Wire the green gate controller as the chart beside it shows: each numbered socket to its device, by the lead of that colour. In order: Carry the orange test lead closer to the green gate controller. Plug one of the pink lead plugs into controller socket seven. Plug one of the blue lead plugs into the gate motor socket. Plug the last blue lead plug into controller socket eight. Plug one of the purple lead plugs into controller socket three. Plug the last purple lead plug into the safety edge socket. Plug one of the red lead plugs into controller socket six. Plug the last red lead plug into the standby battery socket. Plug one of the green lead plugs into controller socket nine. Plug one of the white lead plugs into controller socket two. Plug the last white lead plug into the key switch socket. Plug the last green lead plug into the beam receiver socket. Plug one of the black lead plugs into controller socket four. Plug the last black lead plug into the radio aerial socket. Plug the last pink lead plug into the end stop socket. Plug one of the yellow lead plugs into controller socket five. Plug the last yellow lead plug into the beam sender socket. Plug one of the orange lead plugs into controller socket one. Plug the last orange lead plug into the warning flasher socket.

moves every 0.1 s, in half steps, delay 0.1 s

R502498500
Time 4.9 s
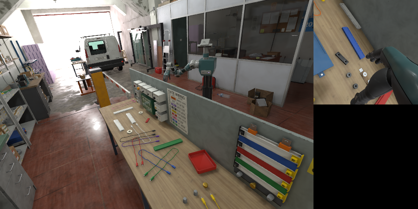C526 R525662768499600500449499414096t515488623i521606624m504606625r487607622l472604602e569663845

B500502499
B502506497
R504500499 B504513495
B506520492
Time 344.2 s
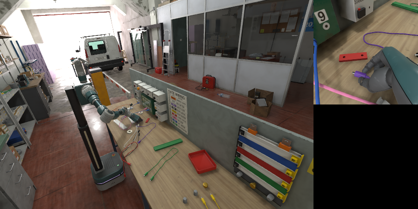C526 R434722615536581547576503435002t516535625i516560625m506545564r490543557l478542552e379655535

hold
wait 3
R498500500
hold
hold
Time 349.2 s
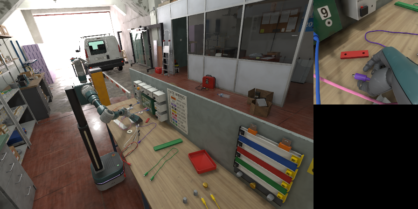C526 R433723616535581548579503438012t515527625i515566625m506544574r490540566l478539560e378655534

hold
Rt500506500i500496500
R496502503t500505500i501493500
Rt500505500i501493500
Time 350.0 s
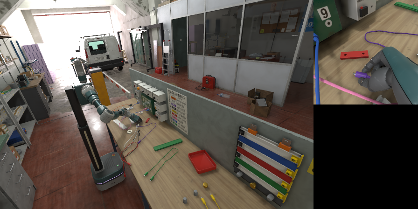C526 R433723616535581548578503438002t515534625i516560626m506544574r490540566l479539559e378655534

R496500503i502488496m500500497r500500497
Rt501513496m500500497r500500497l501500497
Rm500500497r500500497
Rt501508498i501492498m500500497r500500497l500500498
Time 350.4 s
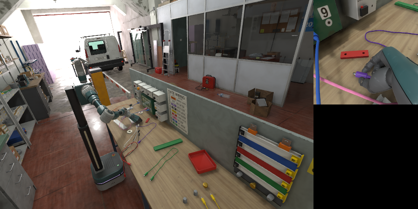C526 R433723616535581548579503438001t515535624i516560626m506544570r490540562l479540556e378655534

Rt501505499i500495499m500500497r500500497l500500498
Rt501506498i500494498m500500497r500501498l500501498
Rt501508498i501493498m500500497
R498496500t501510497i501491497l500501499
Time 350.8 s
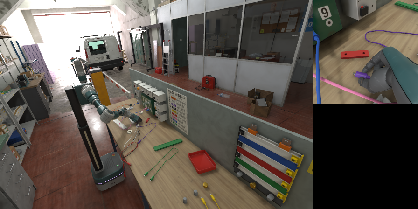C526 R433723616534581548579503438002t515534624i516560626m507544567r490540559l479540553e378655535

R494478499t502514496i502487496r500501499l500501499
R491456497500502500500t501512496i501489496m500501498r500501498l500501498
R491434506505508505500
R495422517512516510500r500501498
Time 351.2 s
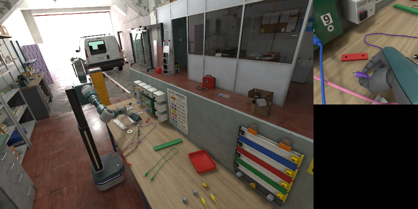C526 R432717616535581548578504437002t515535624i516559626m507545564r490541558l478542552e378653533

R499422529515520514500t502512496i502488496m500500499
R500428533517522515500r499501499
R500430533517524515500t502511497i502489497r499501499e524498522
R500430533517524515500t501511497
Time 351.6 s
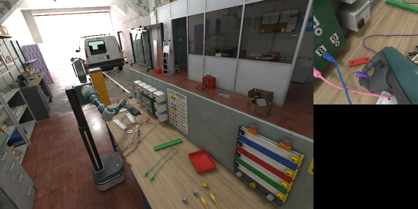C526 R432701621534579552567519428002t515535624i516560626m507545563r490542556l478542551e381651535

R500432533517522515500
R500434533517522515500
R501444526514520512500
R500458520510514508500
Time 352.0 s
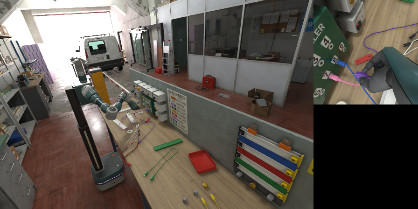C526 R433687628534576556551535421002t515535624i516560626m507545563r490543556l478542551e387652541

R498478511505508505500
hold
R498498500
hold
R500498502
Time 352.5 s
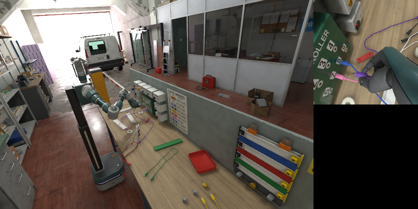C526 R433683630535575556546539420002t515535624i516560626m507545563r490543556l478542551e389653545

R512498512500504500500
R528500521498508502500
R546500532497514505500e526514554
R558498538497516505500e532510565
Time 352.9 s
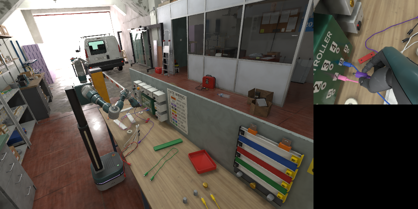C526 R436683632536575555543539419002t515535624i516560626m507545563r490543556l478542551e391655549

R553498535498512502500e527506558
R537498526498506500500
R519498513t502511496
hold
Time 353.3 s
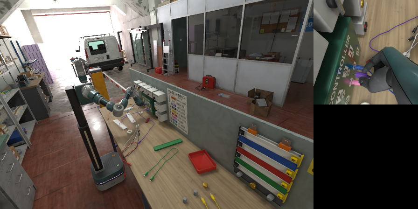C526 R447683638538577551535539415002t515535624i516560626m507545563r490543556l478542551e396656561

R498498500
Rt502511497
Rt502510497i501490496
R498498502500502500500i501491497
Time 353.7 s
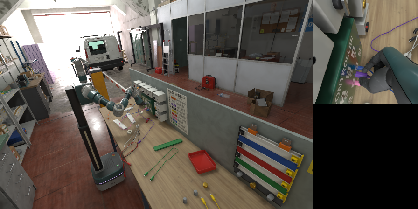C526 R448683639538577550535538415002t515535624i516560626m507545563r490543556l478542551e396656561

R500498502500504502500t502509497
R503498504t502508498i501492498
R503498506r500500501
Rm500500501
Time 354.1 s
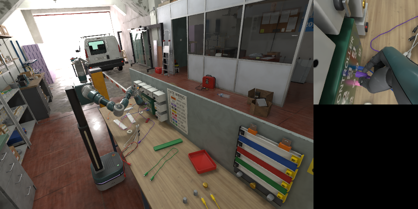C526 R449683639538578550533539414002t516535624i516560626m507545563r490543556l478542551e397656563

R500500502t501507498l500500501
R500500502
Rt501508498
R500498502t502509498i501490497
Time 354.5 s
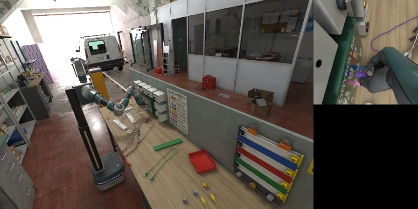C526 R449683639538578550533539414002t515535624i515560626m507545564r490543557l478542552e397657563

R500498502t503511497i502489496l501500499
Rt503512496i502487496m500500499r500500499
Rt503513495i502486495
Rt503515495i502485495r500501499
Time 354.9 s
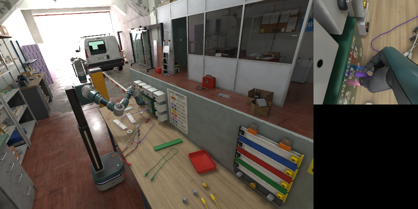C526 R450683640538578550533539414002t515535624i516560626m507545564r490542557l478542551e397657563

hold
R500498502
R500500502506502499500
R502502502512502498500
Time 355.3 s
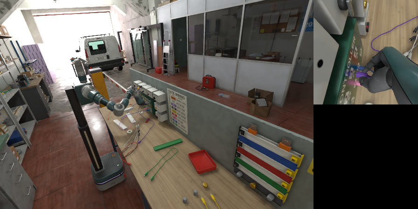C526 R450683640538578550533539414001t514536624i515560626m507545563r490543556l478542551e397657563

R502502500516502499500
R502502500516502499500
hold
R500500502504500499500
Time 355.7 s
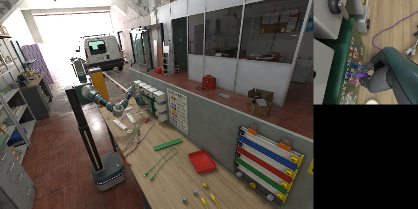C526 R450683640539573557532547418001t514536624i515560626m507545563r490543556l478542551e395658560

Rt506514496
hold
hold
R500498502
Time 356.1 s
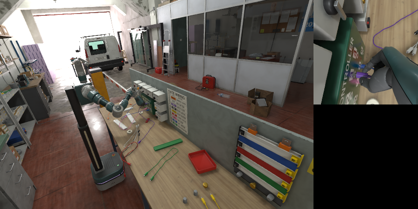C526 R450684640539572558532548419001t514536624i515560626m507545563r490543556l478542551e395658560

R501498504500502500500t506517494i503482493
R503498506498504502500t506519493i504480492
R505496507497504505500
R505496507
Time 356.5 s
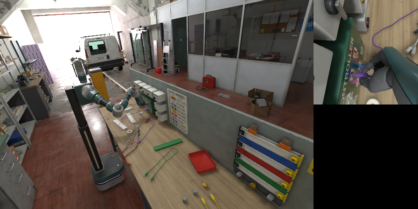C526 R450684640539573556530548418001t514536624i517560626m507545563r490543556l478542551e395658561

R505498507
hold
R505498505
hold
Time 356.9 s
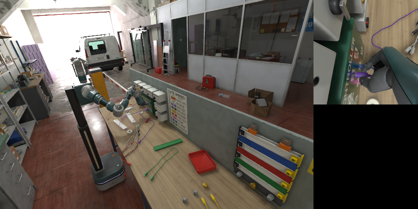C526 R451684640538574556529548417001t514537624i518560626m507545563r490543556l478542551e396658562

Rt507519493
hold
R503498506500502500500t508520492i501478491
R504496509500506502500
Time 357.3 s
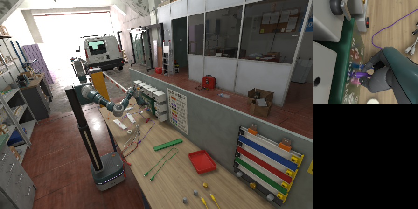C526 R451683640538574556529548417001t514537624i518560626m507545563r490543556l478542551e396658562

R504496509498508502500i504479492
Rt509520492
hold
Ri502477490
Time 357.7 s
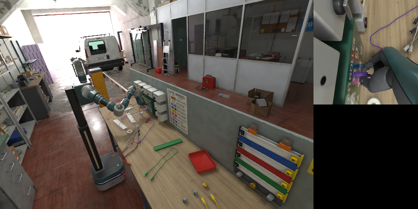C526 R451683641539575553525547415000t515537624i519560626m507545563r490543556l478542551e397658565

R505498505
Rt507518493i496477489
Rt502507498i491494498
R499504504t497497501i496506502
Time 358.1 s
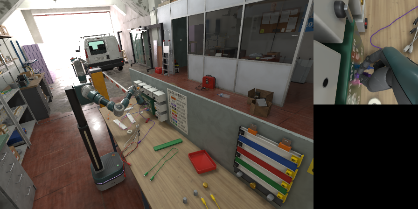C526 R452682641540574553525547416000t519542622i525551623m507545563r490543556l478542551e397658565

Rt497494501i500508502
Rt498493501i502508501
R491496504t498494501
R489478498t499495501i500505501m500500501r500499501l500500501
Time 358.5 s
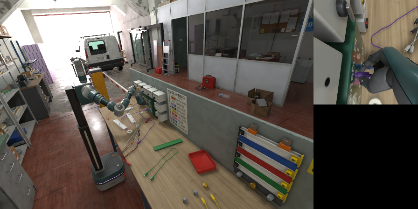C526 R452683641540575554525547416001t515536623i523560626m507545563r490543556l478542551e397658565

R482460491t500492500i497508500m500499505r500498503l500498504e504482489
R471452485t500492500i495506500m500498507r500499503l500499503e503480483
R460452481t500494500i494503499m500499507r500499506l501498505e500482480
R455456478m500500506l500500503
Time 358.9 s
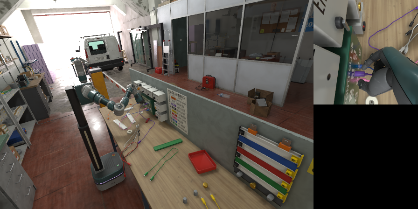C526 R448675639540574554525547416012t515528624i520568626m507543569r490542559l478540554e397655563

R460462479i497499500r500500502l500500503
R469472483m499500503r500500502l500500502
R480484491r500500502
R489492498i499500500m500500501
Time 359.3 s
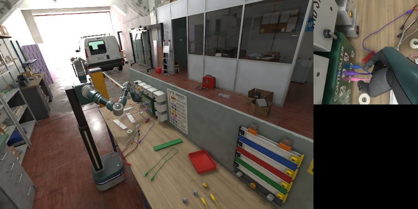C526 R441668635540574554526547416014t515526624i516567626m506543574r490541563l478540558e397653559

Rr500500502l501500501
hold
Rr500499501
R496490503502498500500
R497476507504494499500
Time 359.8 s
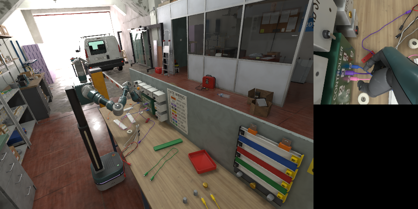C526 R440668634539575554525547416014t515526624i515568626m507543574r490541566l479540559e397653559

R496472513508486497500
R493476519511480494500
R492480522513476494500
R494482521515474493500
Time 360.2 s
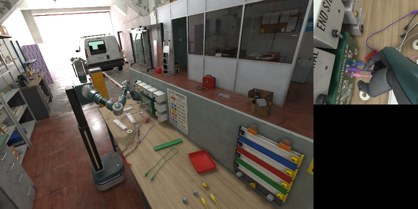C526 R440663637536571561534551421014t515526624i515568626m507543574r490540566l479540559e397652557

R495484519513476494500
R495488517511482494500
R496492511508490497500
hold
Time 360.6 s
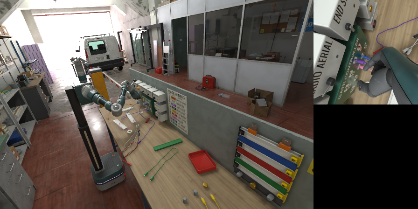C526 R439660641528563572548556432014t515526624i515568626m507543574r490540566l479540559e395651553

R496498503
hold
hold
hold
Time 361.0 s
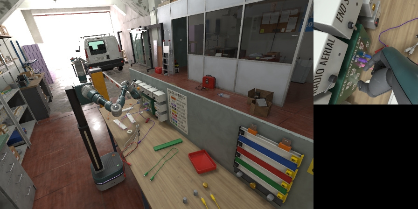C526 R439659642527562573549557434014t515526624i515568626m507543574r490540566l479540559e395652553

R497508474490496500500t500499501i500501500e493482475
R498516445480492500500
R499522415470490501500t500499500
R496528399464490504500
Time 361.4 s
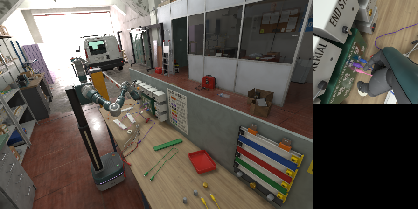C526 R439662634524569568552550431015t515525625i515568626m507543574r490540566l479540559e393649548

R496530389462490505500
R496532387464490504500
R496532387468492504500
R494534387470494503500
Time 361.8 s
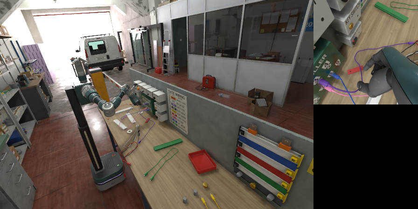C526 R439669610518585549556533424016t515525624i515568626m507543574r490540566l479540559e386639534

R492534388472496503500
R492536390474498503500
R494538389478500502500
R494540389480500504500
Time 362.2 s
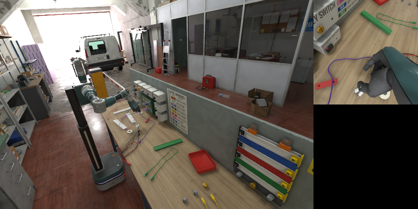C526 R438678586515593533557519420016t515525624i515568626m507543574r490540566l479540559e375622521

R494542389482500503500e460416483
R496546389484500503500e465436488
R499548391484500503500e474452492
R499550392486500500500
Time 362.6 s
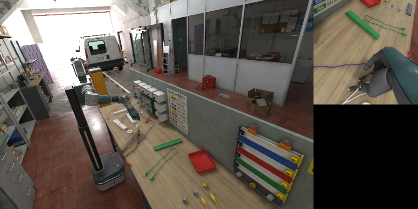C526 R438687562512597521557511419016t515525624i515568626m507543574r490540566l479540559e367605517

R499556394488500500500
R500558396488500502500
R501554404490500502500
R503550416492500499500
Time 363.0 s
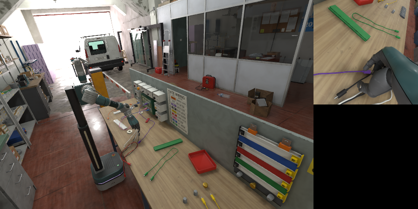C526 R438699539511599513557505418016t515525624i515568626m507543574r490540566l479540559e365599516

R501538437494500499500
R499526460
R499512482496500501500
hold
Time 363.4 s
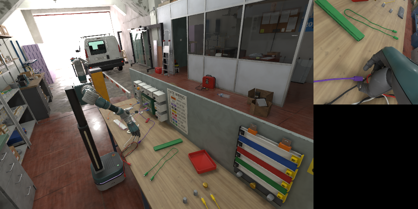C526 R439707527511599510558502418016t515525624i515568626m507543574r490540566l479540559e365601517

R498498500
hold
R498500500500498498500t500502500i500498500
R498506500500490500500t500504500i500495499
R498516500500482500500t500502500i500498500
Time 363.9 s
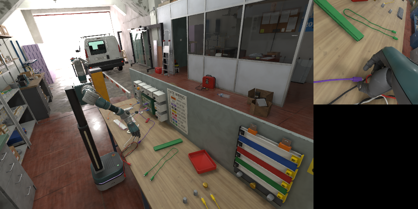C526 R439707527511599509558501418015t515525624i515568626m507543574r490540566l479540559e366601517

R500524498500474498500
R501530496502468498500
R501534494500464500500
R499536496500466500500
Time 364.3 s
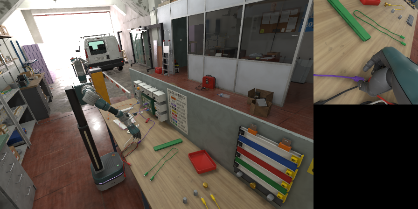C526 R440712526510599511571501430012t515527624i515566626m507543574r490540566l479540559e366602517

R498540500500476500500
R498540502500488500500
R498526502
R498510500500498498500
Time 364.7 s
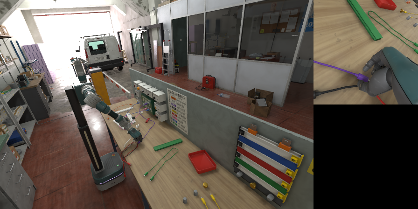C526 R440720526507599512583501444012t515527624i515566626m507543574r490540566l479540559e368607517

hold
hold
hold
hold
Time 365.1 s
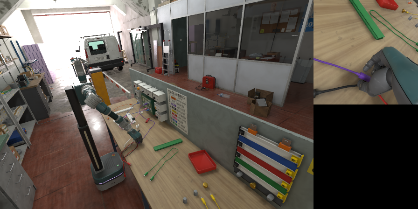C526 R440722526507599512583501445012t515527624i515566626m507543574r490540566l479540559e368608517

R498500502
hold
R496502503
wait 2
R498502500
Rt500501501i500496500
Rt500503501i500494500
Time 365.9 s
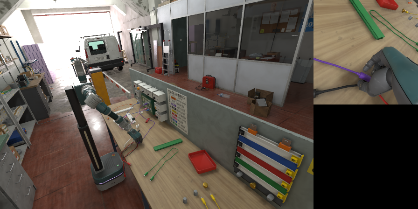C526 R440722526507599512583501445012t515527624i515566626m507543574r490540566l479540559e368609517

Rt500504500i500494500
Rt500506500i501494500
R498502500t500507500i501494500
Rt500505500i501494500
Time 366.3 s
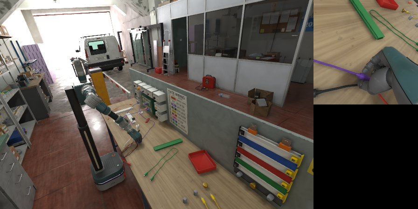C526 R440722526507599513583501445007t515529625i516559626m507543574r490540566l479540559e368608517

R500502500t500502499i501493500
Rt500509498i500495499
R500500502t500514497i501491497m500500498r500500498l500500499
R498500502t501519495i502488495m500500497r500500497l500500497
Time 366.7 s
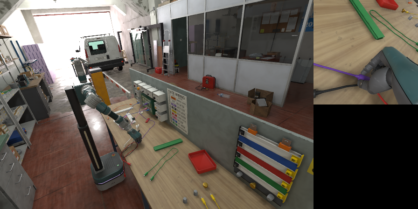C526 R440722526507599513583501445004t515530625i516555626m507543574r490540566l479540559e368608517

Rt501518495i502487495m500500497
Rm500500497r500500497l501500498
Rm500500497r500500497l501501498
Rm500500497l501501498
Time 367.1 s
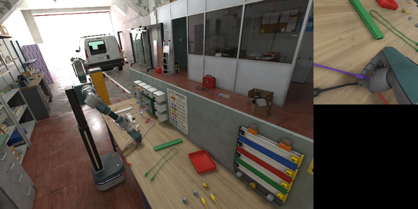C526 R440722526507599512583501445002t515532625i516555626m507543570r490540562l479540556e368608517

Rm500500497r500500497l500500498
Rm500500497l500500498
Rm500500497r500501497l500500498
hold
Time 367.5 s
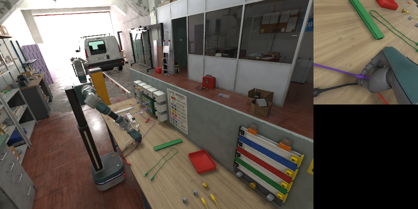C526 R440722526507599512583501445002t515532625i516555626m507544566r490540559l479540553e368608517

R498488500t502521493i503483493m500501497l500501498
R498464500t503524492i504480492r500501499
R494438509500496498500
R480422526499482492500i504480491r499501499
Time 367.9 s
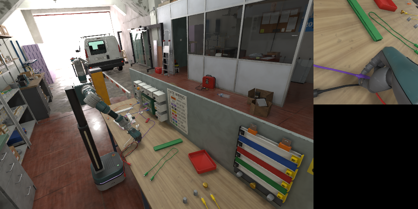C526 R440717526508599512583500445001t515533625i516555626m507545563r490541557l478541551e367606517

R467422542498470488500i504479491r499501499
R461434554500464486500r499501499
R458444558501460484500t502516494r500501499
R461456556501460486500
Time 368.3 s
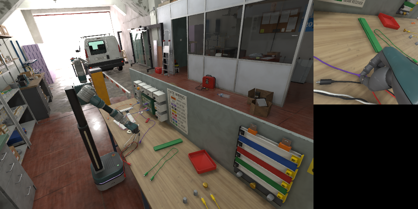C526 R434702535513598513593492464000t515540624i517549624m507545563r490542556l478541551e359593516

R475476533
R492494512502492498500
hold
Rt502513495i502488495m500501498r500501499l500501499
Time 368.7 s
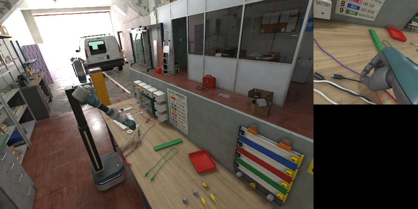C526 R430698540516597516597487477000t515540624i517549624m507545563r490543556l478541551e352591514

Rt501503498i501498499m500501497r500501498
Rt500500499i500501500m499500500r500500501l500500501
R498498502m500499503r500499503l501499502
R500498500m500500502r500499502
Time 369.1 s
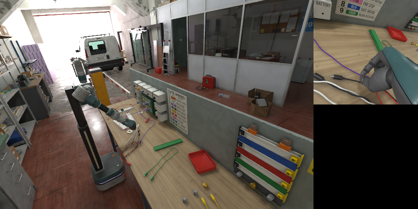C526 R430698540516597516597488477000t515539623i517551625m506545562r490543556l478542551e352591514

R510502486494498503500t500497500i499503500m500500502r500499502l500500502
R519508470491496508500t500490501i499512501m500499507r500497504l500499503
R535516457490496510500t500486501i498517501m500499509r500500505l501498506
R544522449492498512500t500488501i498515501m500499507r500499504
